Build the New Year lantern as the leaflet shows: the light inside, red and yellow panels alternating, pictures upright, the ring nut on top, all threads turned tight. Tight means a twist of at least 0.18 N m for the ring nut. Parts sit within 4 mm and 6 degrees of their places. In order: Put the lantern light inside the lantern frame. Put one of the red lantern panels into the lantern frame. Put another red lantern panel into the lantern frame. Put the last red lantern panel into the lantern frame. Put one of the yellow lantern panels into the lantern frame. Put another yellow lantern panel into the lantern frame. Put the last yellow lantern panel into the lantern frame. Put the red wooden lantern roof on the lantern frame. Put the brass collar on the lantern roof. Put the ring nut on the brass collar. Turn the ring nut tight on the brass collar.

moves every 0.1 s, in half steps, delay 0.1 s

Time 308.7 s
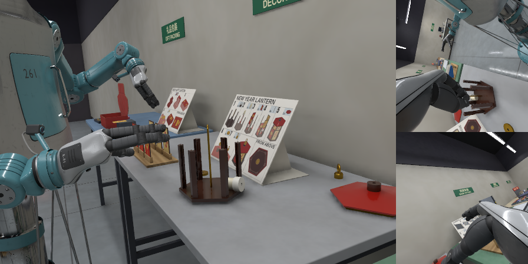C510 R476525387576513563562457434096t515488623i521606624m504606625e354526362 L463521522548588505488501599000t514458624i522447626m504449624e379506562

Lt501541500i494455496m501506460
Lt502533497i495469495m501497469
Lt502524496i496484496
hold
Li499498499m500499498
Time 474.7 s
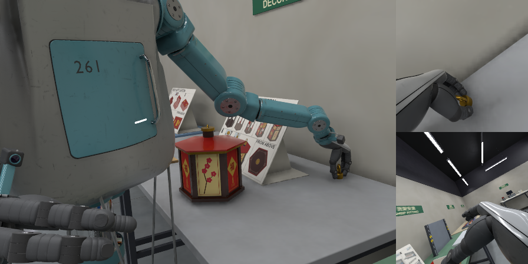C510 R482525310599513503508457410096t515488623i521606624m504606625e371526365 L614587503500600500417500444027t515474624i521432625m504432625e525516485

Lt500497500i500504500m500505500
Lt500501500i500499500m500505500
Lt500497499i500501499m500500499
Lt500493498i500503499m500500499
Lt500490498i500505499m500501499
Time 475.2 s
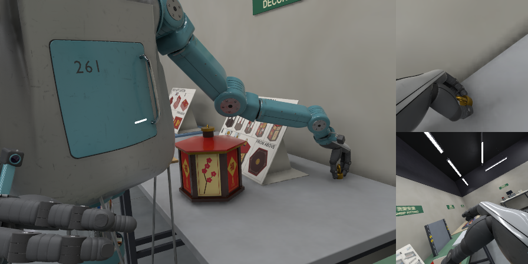C510 R482525310599513503508457410096t515488623i521606624m504606625e371526365 L614587503500600500417500444023t515474624i521435625m504437625e525516485

L500498500t500493499i500504500
L500490500i499504499
L500482500m500503499
L500476500
L500476500
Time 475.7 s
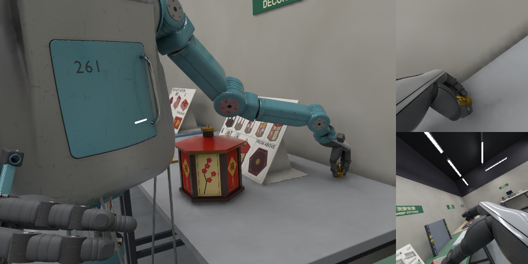C510 R482525310599513503508457410096t515488623i521606624m504606625e371526365 L614586503500600500417500444021t515472624i521436625m504436625e524517486

L500484500t501493498i500504499
Lt501492498i500505499m500503499
Lt501491498i500506499
hold
Lt501490498i500507498m500505499
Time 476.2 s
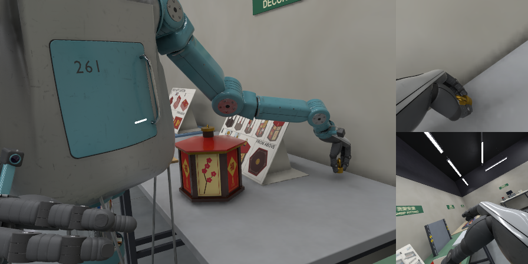C510 R482525310599513503508457410096t515488623i521606624m504606625e371526365 L614582503500600500417500444021t515472624i521436625m504436625e523517487

L500490500
L496472498
L486448496
L472426491e461498545
L458412485
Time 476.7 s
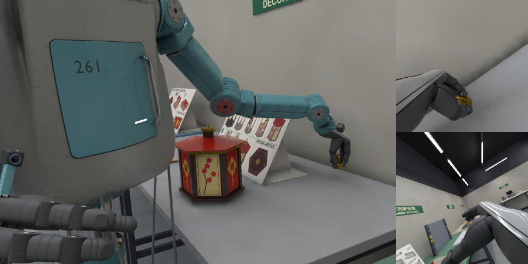C510 R482525310599513503508457410096t515488623i521606624m504606625e371526365 L613575502500600500417500444020t515472624i521437625m504437626e518517492

L448410479
L440412477
L436416475
L432418475
L430420475
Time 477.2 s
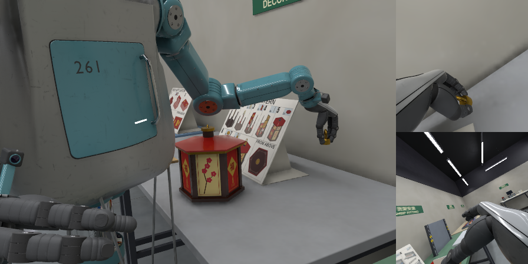C510 R482525310599513503508457410096t515488623i521606624m504606625e371526365 L600554497501600500417501444020t515472624i521437625m504437626e508517500

L427422473
L425426471
L425426471
L427430473
L436440477e488494510
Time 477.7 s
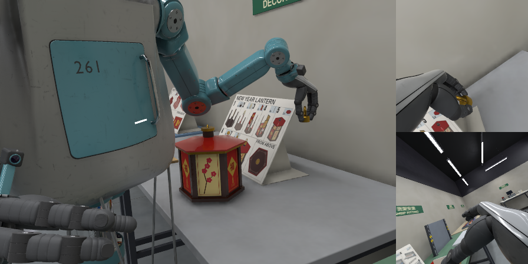C510 R482525310599513503508457410096t515488623i521606624m504606625e371526365 L579532490501600500417501445020t515472624i521437625m504437626e498517504

L452454483
L470472489
L488488494
hold
hold
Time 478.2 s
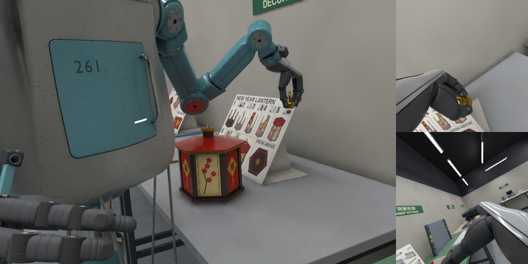C510 R482525310599513503508457410096t515488623i521606624m504606625e371526365 L570524487500600500417500444020t515472624i521437625m504437626e498516505

hold
B498500503
B492501512
B484502524
B475503537
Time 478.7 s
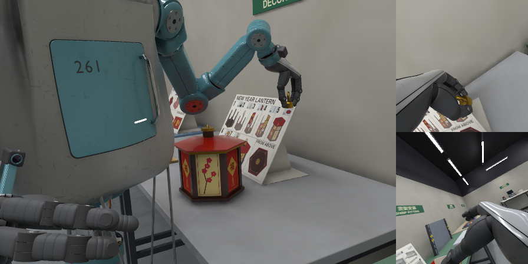C510 R483526312599513504509458410096t515488623i521606624m504606625e370526365 L568524489500600500418500443020t515472624i521437625m504437626e496516507

B468504548
B462505557
B457505564
B452505570
B450504574
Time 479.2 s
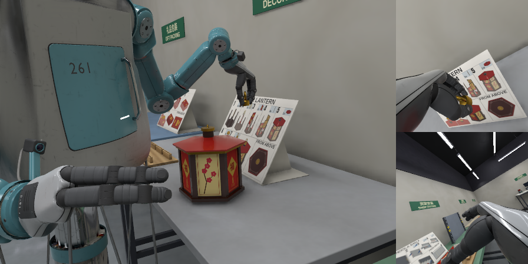C510 R487525334596513523526457413096t515488623i521606624m504606625e367526365 L537524525500600500430500429020t515472624i521437625m504437626e463516528

B450504576
B451505574
B453505570
B457504565
B462504558
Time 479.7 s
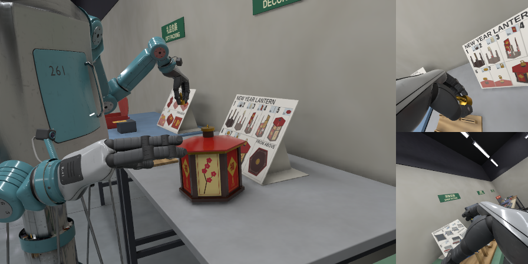C510 R485525367586513549549457424096t515488623i521606624m504606625e361526363 L480524564500600500452500412020t515472624i521437625m504437626e408516547

B468504549
B475503537
B483502525
B492501513
hold
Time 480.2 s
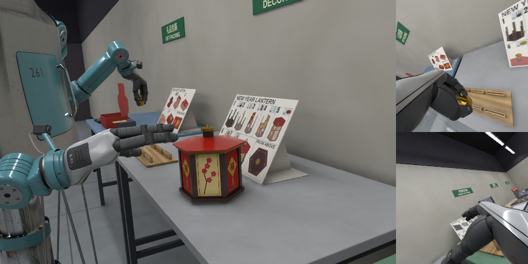C510 R479525386577513563561457433096t515488623i521606624m504606625e358526361 L441524580500600500468500405020t515472624i521437625m504437626e373516550

hold
hold
hold
Lm501505498
hold
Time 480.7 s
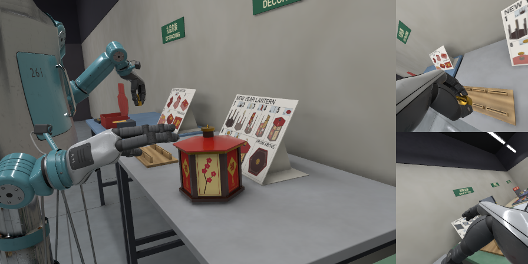C510 R479525387576513563562457434096t515488623i521606624m504606625e358526361 L440524580500600500469500405020t515472624i521437625m504437626e372516550

hold
hold
hold
R502500504
R510502520494494502500
R521502552484486504500
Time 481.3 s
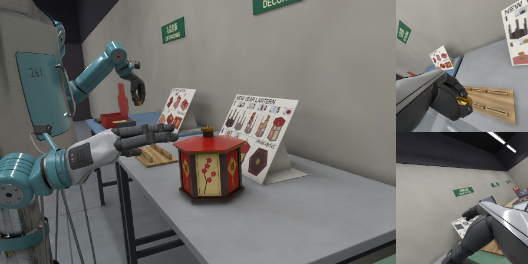C510 R479525387576513563562457434096t515488623i521606624m504606625e358526361 L440524580500600500469500405020t515472624i522437625m504437626e372516550

R532502585472476505500
R534500619460466503500
R527496642446456499500e586530500
R513492654434446493500e596528504
R495492656428438485500e606520502
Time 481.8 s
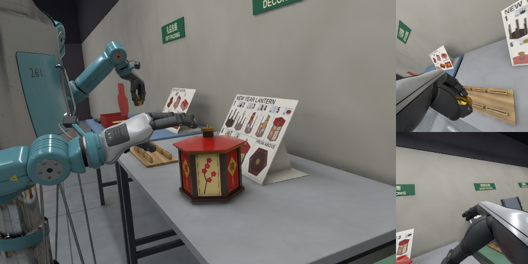C510 R486526411559535573575445465096t515488623i521606624m504606625e372532361 L440524580500600500469500405020t515472624i522437625m504437626e372516550

R479494640426436477500e608512498
R466500615427438471500e600504496
R462502587433444471500e590498496
R465504561445454473500e574494497
R475504536464466481500e552494497
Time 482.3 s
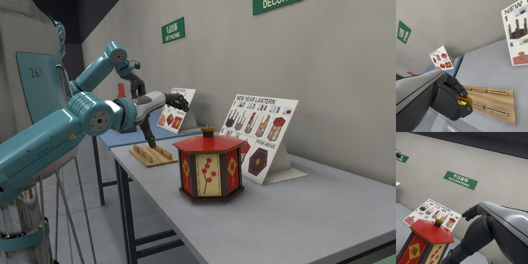C510 R480527444533571562561434544096t515488623i521606624m504606625e397535362 L440524580500600500469500405020t515472624i522437625m504437626e372516550

R484504516480480488500e528496497
hold
R498500500
hold
hold
hold
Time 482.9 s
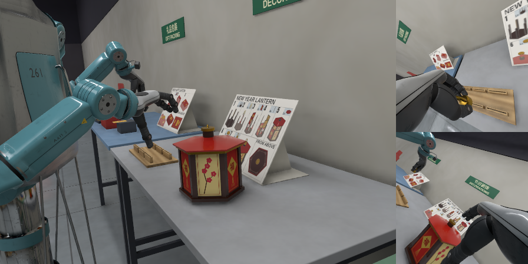C510 R477528449532579553546438564096t515488623i521606624m504606625e404535362 L440524580500600500469500405020t515472624i522437625m504437626e372516550

L518504494500504500500
L538512485500508500500
L559524469500518500500
L575532451500530500500
L583530434500536500500
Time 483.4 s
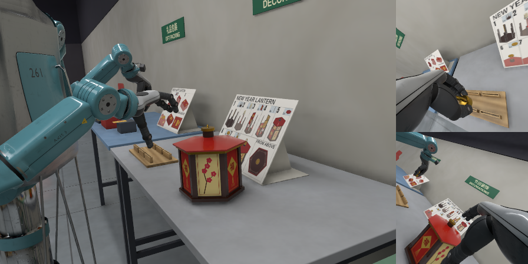C510 R477528449531579553546438564096t515488623i521606624m504606625e404535362 L449527575499600500460500408020t515472624i522437625m504437626e376516551

L583526424502538498500
L580520418500540498500
L576514415500540498500
L574508411500540498500
L572506409500538500500
